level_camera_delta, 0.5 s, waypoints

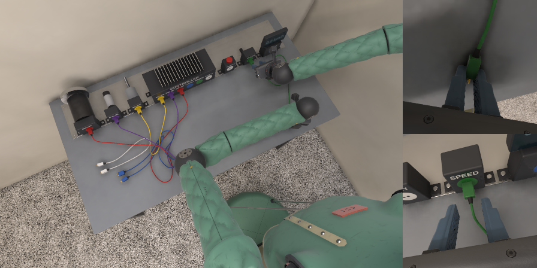R 272 1064 639, -30 73 62, 90 0 44, 31. L 416 1127 364, 0 100 0, 99 0 -11, 12. Base. Camera 1141, 1 96 27, 100 -1 0

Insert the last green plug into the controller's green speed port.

R500500500500500500500 L492472503501509503488 B500500500
